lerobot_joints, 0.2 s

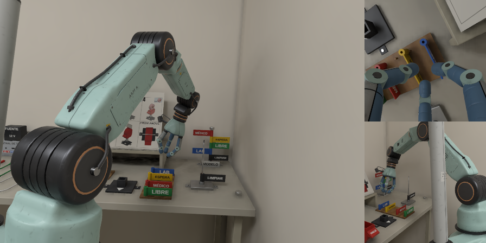R joints -13 36 74 18 68 31, 514 208 120, -19 29 -94, 87 -40 -30, 22, tips 0 -19 146, 16 9 146, -16 9 146. Torso joints 221. Base. Camera -239 -379 407, 82 55 -16, 56 -83 4
{"j1.pos": -13.2, "j2.pos": 36.2, "j3.pos": 74.4, "j4.pos": 18.4, "j5.pos": 68.0, "j6.pos": 31.4, "grip.pos": 15, "thumb_x.pos": 0.0, "thumb_y.pos": -19.0, "thumb_z.pos": 146.0, "index_x.pos": 16.4, "index_y.pos": 9.4, "index_z.pos": 146.5, "middle_x.pos": -16.4, "middle_y.pos": 9.2, "middle_z.pos": 146.5, "t1.pos": 220.8, "forward.pos": 0.0, "left.pos": 0.0, "turn_left.pos": 0.0}

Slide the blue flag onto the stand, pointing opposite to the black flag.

{"j1.pos": -13.9, "j2.pos": 39.3, "j3.pos": 75.3, "j4.pos": 19.2, "j5.pos": 64.1, "j6.pos": 30.5, "grip.pos": 15, "thumb_x.pos": 0.0, "thumb_y.pos": -19.1, "thumb_z.pos": 146.0, "index_x.pos": 16.3, "index_y.pos": 9.8, "index_z.pos": 146.5, "middle_x.pos": -15.8, "middle_y.pos": 8.8, "middle_z.pos": 146.3, "t1.pos": 220.9, "forward.pos": -0.1, "left.pos": 0.1, "turn_left.pos": 0.0}
